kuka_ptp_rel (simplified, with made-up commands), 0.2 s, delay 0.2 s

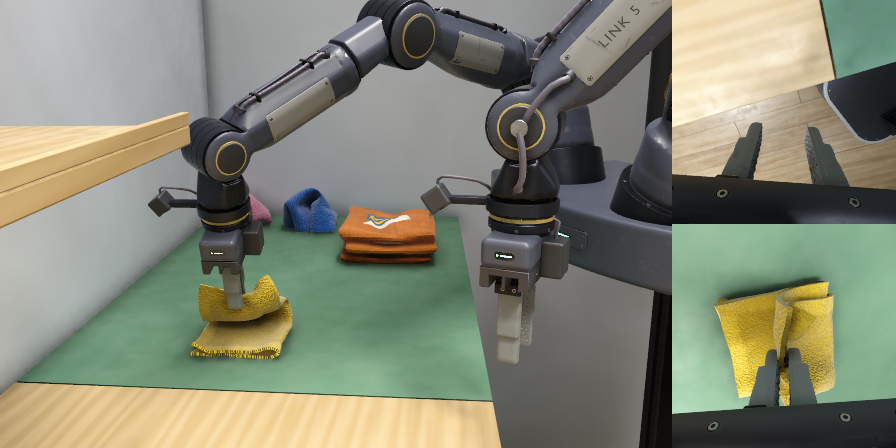R joints -25 86 -27 38 -3 74 43, 617 -51 851, -10 -24 -96, -36 -89 26, 8. L joints 40 36 30 120 -63 41 -7, 378 287 892, 0 0 -100, -71 -71 0, 40. Torso joints 584. Base. Camera 737 884 1192, -27 -93 -25, -96 28 -2

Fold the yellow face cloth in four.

R: PTP_REL {A1 0.37, A2 1.28, A3 0.02, A4 -2.14, A5 -0.02, A6 0.90, A7 0.25}
R: GRIP(5.4)
